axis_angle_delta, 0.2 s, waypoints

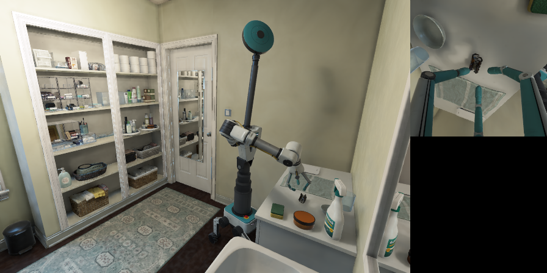R 569 -206 104, 2 43 -90, -100 -1 -3, 46, tips 0 -29 200, 26 15 200, -26 14 200. Base. Camera 1005 -1326 703, -73 63 -26, 65 76 0

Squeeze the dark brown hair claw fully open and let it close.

position: -0.3 1.2 -0.8; rotation: -0.90 0.02 0.43 12.9; gripper: 4.7; index: 0.0 0.0 0.0; middle: 0.0 0.0 0.0
